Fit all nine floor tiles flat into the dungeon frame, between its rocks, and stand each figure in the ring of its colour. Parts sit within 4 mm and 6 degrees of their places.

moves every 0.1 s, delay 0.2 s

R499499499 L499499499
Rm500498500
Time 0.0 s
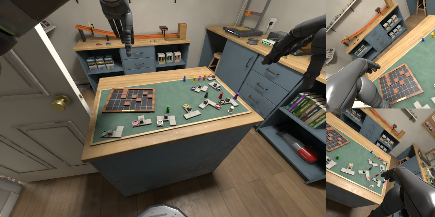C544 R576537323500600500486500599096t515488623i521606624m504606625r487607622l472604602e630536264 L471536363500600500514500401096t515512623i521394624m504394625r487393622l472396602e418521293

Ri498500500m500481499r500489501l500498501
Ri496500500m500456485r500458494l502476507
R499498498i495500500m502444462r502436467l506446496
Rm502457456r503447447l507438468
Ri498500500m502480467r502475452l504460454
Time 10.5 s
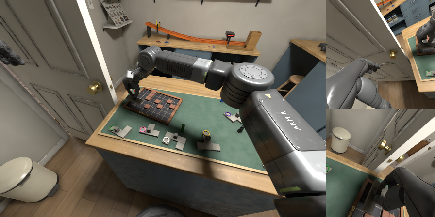C544 R464594369500600500412500548003t515534624i516558626m506545563r490543556l478542551e553547320 L406536317500600500514500401096t515512623i521394624m504394625r487393622l472396602e368537247

hold
hold
hold
hold
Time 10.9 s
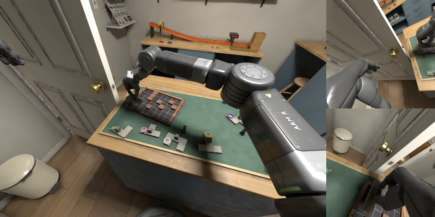C544 R465594370500600500412500548003t515534624i516558626m506545563r490543556l478542551e555547320 L406537317500600500514500401096t515512623i521394624m504394625r487393622l472396602e369537248

hold
hold
hold
R502511499500500501500
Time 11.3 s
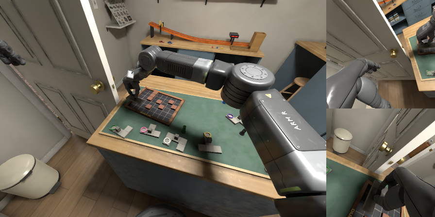C544 R465594370500600500412500548003t515534624i516558626m506545563r490543556l478542551e554547320 L406536317500600500514500401096t515512623i521394624m504394625r487393622l472396602e368537248

R503522500
R503524500499500502500
R502514500
R502508500
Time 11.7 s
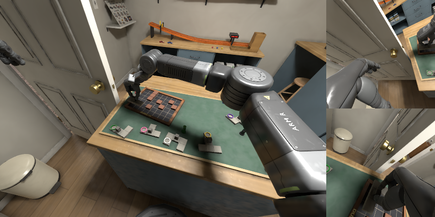C544 R465600370499600500412499548003t515534624i516558626m506545563r490543556l478542551e555551321 L406536317500600500514500401096t515512623i521394624m504394625r487393622l472396602e369537248

R501505499
R501505499
R501506499
R501507499
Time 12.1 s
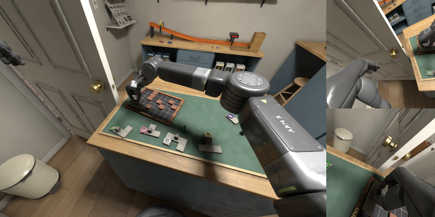C544 R465604370498600499412498548003t515534624i516558626m506545563r490543556l478542551e556553321 L406536317500600500514500401096t515512623i521394624m504394625r487393622l472396602e369537248

R501507499
R501504499
hold
hold
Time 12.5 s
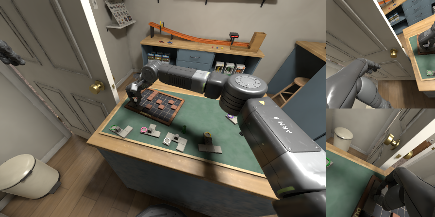C544 R465607370498600499412499548003t515534624i516558626m506545563r490543556l478542551e556555321 L406536317500600500514500401096t515512623i521394624m504394625r487393622l472396602e369537248

hold
Rt501507498i501493498
R501498499t499500500i500499500
Rt500499500i500501500
R501497499t500498500i500502500
Rt501498500i500502500
R502495499500499500500t500498500i499503500
R503487496t500496500i499505500m500498503r500499504l500499503
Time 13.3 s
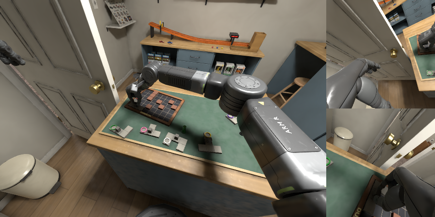C544 R465607370498600499412498548006t515531625i516560626m506545563r490543556l478542551e556555321 L406536317500600500514500401096t515512623i521394624m504394625r487393622l472396602e369537248

R506478491500499500500t500498500m500499504e509486499
R512476478500497500500m500499508r500498507l501498506e521483498
R519481465500495500500m500500504l501499503e531485497
R524489457500494500500i500500499r500500503l500500503e538491495
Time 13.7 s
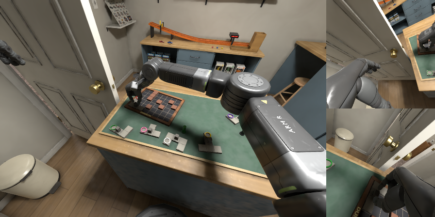C544 R467601368498600500411498546011t515528625i515565626m506544566r490542559l478541554e560550320 L406537317500600500514500401096t515512623i521394624m504394625r487393622l472396602e369537248

R526495455500493499500m500499504r500500502l500500502e538492493
R526499454500493499500r500500502
R524501454500493499500r500499503
R524502454500493499500m500501502r500500502l501500501
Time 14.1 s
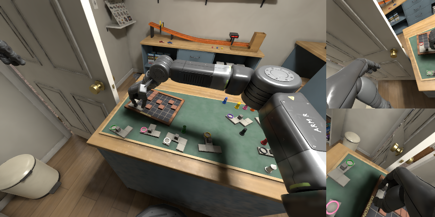C544 R475597351499600500408499538011t515528625i515565625m507543571r490541564l478540558e575547318 L406536317500600500514500401096t515512623i521394624m504394625r487393622l472396602e368537248

R523503457499494499500r500500501
R519505466499495499500e521499492
R513507477l500499501e512500495
R507505488500498500500e507499497
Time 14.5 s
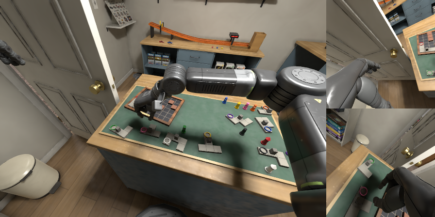C544 R484599334500600500405500531011t515528625i515566625m507543574r490541566l479540559e586547314 L406536317500600500514500401096t515512623i521394624m504394625r487393622l472396602e368537248

Re503501499
hold
hold
R500505499
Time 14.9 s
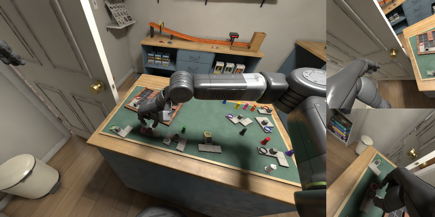C544 R487601330500600500404500528011t515528625i515566625m507544574r490541566l478539560e588547313 L406537317500600500514500401096t515512623i521394624m504394625r487393622l472396602e368537248

R500511499
R501516499
R501515500t500503500i500498500
R501512499t500505500i501496500
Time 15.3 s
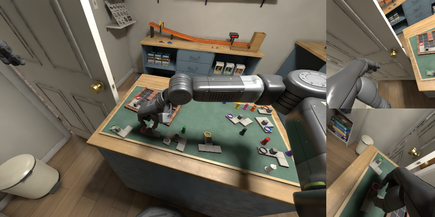C544 R486604330500600500404500528011t515528625i515566625m507544574r490541566l478539560e587549314 L406536317500600500514500401096t515512623i521394624m504394625r487393622l472396602e368537248

R501507499t500505500
R501503499t500505500i501496500
Rt500505500i500496500
Rt500505500i500496500
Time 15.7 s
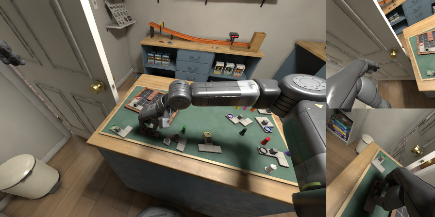C544 R486608330500600500404500528005t515533625i516562625m507544574r490541566l478539560e587551314 L406536317500600500514500401096t515512623i521394624m504394625r487393622l472396602e368537248

Rt500503499i500497499
Rt501508497i501493497m500500498r500500498l501501498
Rt501513495i502488496m500500497r500500497
Rl501501497
Rm500500497r500500497
R501497499i502488496m500500497r500500497l501500498
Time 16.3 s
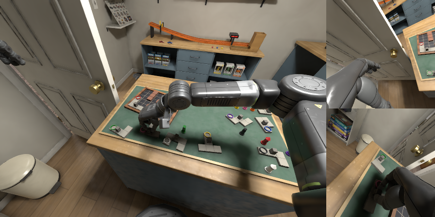C544 R486608330500600500404500528001t515536624i516561625m507544572r490541564l479540557e587551314 L406537317500600500514500401096t515512623i521394624m504394625r487393622l472396602e368537248

R502486500500501500500m500500497l500500498
R503474502500503500500m500500497r500500497l500500498
R504468505500509500500
R506471508500514500500m500500497r500501497l500501498e501481497
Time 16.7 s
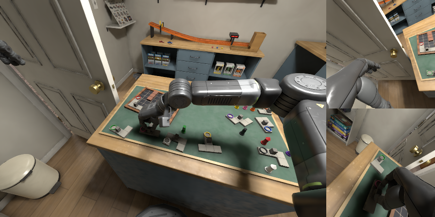C544 R487604330500600500405500530001t515536624i516560625m507544568r490540561l479540555e588549314 L406536317500600500514500401096t515512623i521394624m504394625r487393622l472396602e368537248

R508478511500517500500e501483497
R508486513500519500500m500500497r500501497l500501498e502486497
R508492513500520500500
R508495513500520500500
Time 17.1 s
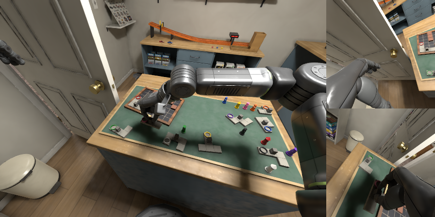C544 R489595335500600500413500550001t515536624i516560625m507544565r490541558l478541553e589542312 L406536317500600500514500401096t515512623i521394624m504394625r487393622l472396602e368537248

R508498512500519500500m500501498r500501499l500501499
R508498513500519500500
R508499513500520500500
R509499513501520500500
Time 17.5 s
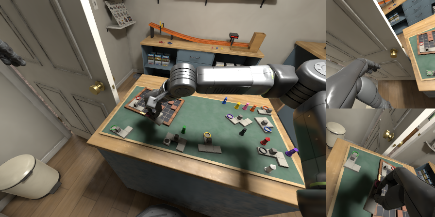C544 R492594340500600499430500571002t515536624i516560625m507545563r490542556l478542551e588541313 L406537317500600500514500401096t515512623i521394624m504394625r487393622l472396602e368538248

R508499512501519500500
R508499512500519499500e493493502
R508499512500519499500
R508499513500520500500
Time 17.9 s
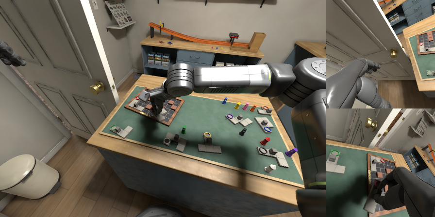C544 R495594346500600500452500588002t515536624i516560625m507545562r490542556l478542551e586539313 L406537317500600500514500401096t515512623i521394624m504394625r487393622l472396602e368537248

R508498513500520500500
R509499512500520500500
R509499512501519500500
R508500512501519500500
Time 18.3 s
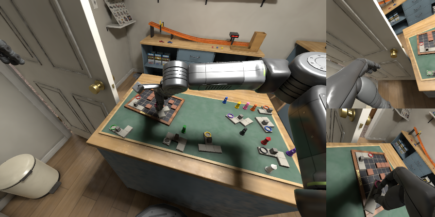C544 R498594351500600499478501598002t515536624i516560625m507545562r490542556l478542551e582538314 L406536317500600500514500401096t515512623i521394624m504394625r487393622l472396602e368537248

R508500513500520499500e487495503
R507499513500520500500
R508498513500519500500
R508501512500519500500
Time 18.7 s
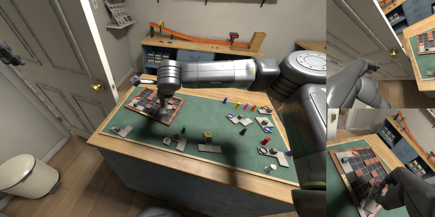C544 R501595357500600500506500600002t515536624i516560625m507545562r490542556l478542551e577537316 L406537317500600500514500401096t515512623i521394624m504394625r487393622l472396602e368538248

R508502513500519500500
R508505512500519500500
R508509511500518499500
R506513509500515499500
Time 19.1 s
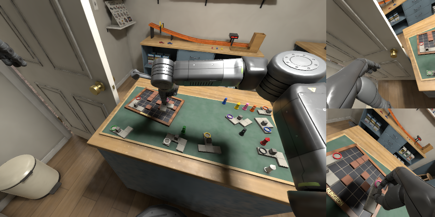C544 R503596362500600499532501595002t515536624i516560625m507545562r490542556l478542551e572539317 L406537317500600500514500401096t515512623i521394624m504394625r487393622l472396602e368538248

R505515506500511500500e491506503
R503515503501506500500
R502509501
hold
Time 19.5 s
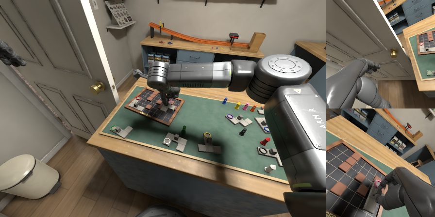C544 R505601365500600499547500588002t515536624i516560625m507545562r490542556l478542551e568541318 L406537317500600500514500401096t515512623i521394624m504394625r487393622l472396602e368537248

hold
hold
hold
R501500498501501500500
R501501497503503500500
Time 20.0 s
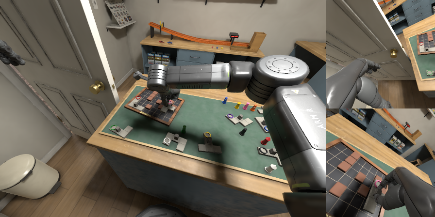C544 R505602365501600500547500588002t515536624i516560625m507545562r490542556l478542551e568541318 L406536317500600500514500401096t515512623i521394624m504394625r487393622l472396602e368537248

R501502497
R501503498
R501505499
R501507499t502511497r500501500
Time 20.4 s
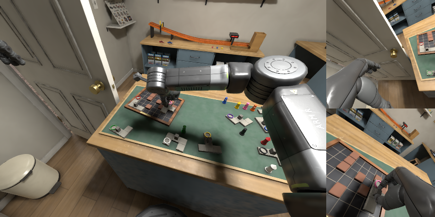C544 R505604365501600503549497587002t515536624i516560625m507545562r490542556l478542551e568542319 L406537317500600500514500401096t515512623i521394624m504394625r487393622l472396602e368537248

R501508499
R501507499
R501504499
hold
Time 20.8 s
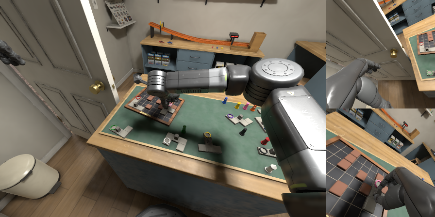C544 R505607365501600503549498587002t516535624i516560625m507545562r490543556l478542551e568544319 L406537317500600500514500401096t515512623i521394624m504394625r487393622l472396602e368537248

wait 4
R502500500
hold
hold
hold
Rt501506498i501494498
R501499499t500501500i500500501
Rt500499500i500501500
R501498499t500499500i500502500
R501498499t500498500i500502499
R502495499t500497500i500503500
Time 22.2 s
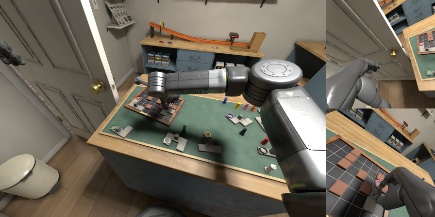C544 R505607365501600503549497587005t516533625i516561626m507545562r490543556l478542551e568544319 L406537317500600500514500401096t515512623i521394624m504394625r487393622l472396602e368537248

R509487499500499500500t500497500i500503500
R519479499t500496500i499502500m500499504r500498503l501498502
R535478499500498500500m500498507r500497504l500499503e534487490
R547483498500496500500m499499509r500498507l501498505e546489485
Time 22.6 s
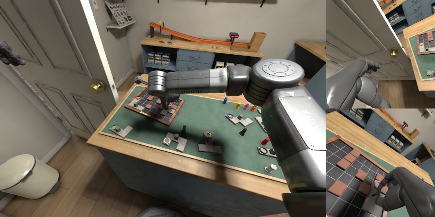C544 R507604365501600502548497587009t515530625i516565625m507545562r490543556l478542551e571542318 L406537317500600500514500401096t515512623i521394624m504394625r487393622l472396602e369537248

R555489498499496500500l500499503e552494481
R558493498499496500500m499500505r500500504e551498478
R558497498499496500500m500500502l500500502e551500474
R556498498500495500500m500500502r500500502
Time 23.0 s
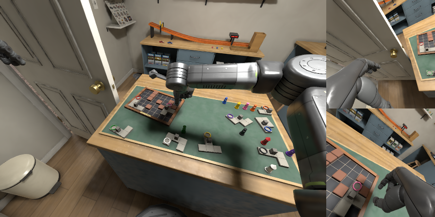C544 R526598364501600502544498590011t515528625i515565625m506543571r490540563l478540556e591539311 L406536317500600500514500401096t515512623i521394624m504394625r487393622l472396602e368537248

R557499498500496500500r500500502
R557499498500496500500l500500502
R557499498500496500500
R557499498500496500500e537508463
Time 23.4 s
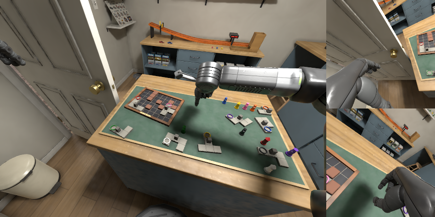C544 R548598364501600502539498592011t515528625i515565625m506543573r490540565l478540558e609542299 L406537317500600500514500401096t515512623i521394624m504394625r487393622l472396602e368538248

R557500498499496500500l501499501e534507462
R556499498499496500500e528509463
R557499498500496500500e526511464
R557499498500496500500
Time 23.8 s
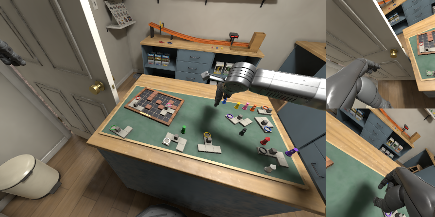C544 R571598364500600501533499594011t515528625i515565625m506543573r490540566l479539559e622545284 L406537317500600500514500401096t515512623i521394624m504394625r487393622l472396602e368538248

R557500498500496500500
R556499499500496500500
R556499498500496500500
R555499498500496500500
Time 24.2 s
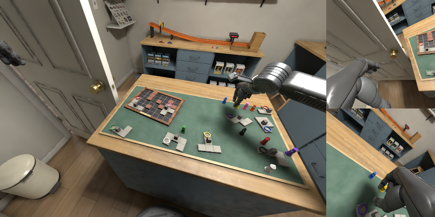C544 R594598363500600501528499596011t515528625i515565625m506543573r490540566l479539560e630550270 L406536317500600500514500401096t515512623i521394624m504394625r487393622l472396602e368537248

R556500498500495500500
R556500499500495500500
R555501499500496500500
R552503498500496500500
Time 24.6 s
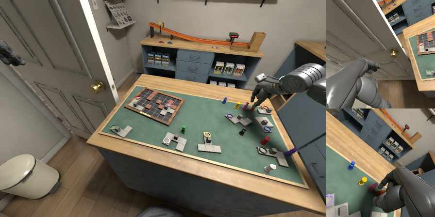C544 R616599363499600500522500598011t515528625i515565625m506543573r490540566l479539560e633553262 L406536317500600500514500401096t515512623i521394624m504394625r487393622l472396602e368537248

R542505498500497499500
R529506499500498499500
R514504500
hold
